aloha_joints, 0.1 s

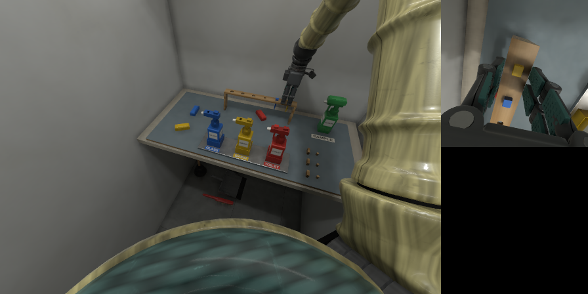R joints 138 14 -18 91 3 -46 99, 768 -507 154, 0 1 -100, -84 55 0, 40. Torso joints 659. Camera 126 -18 644, 63 -14 -76, -22 -97 0
[2.410, 0.248, -0.307, 1.584, 0.052, -0.795, 1.724, 0.35, 0.659]

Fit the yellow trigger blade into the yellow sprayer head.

[2.410, 0.248, -0.307, 1.584, 0.052, -0.795, 1.724, 0.02, 0.659]
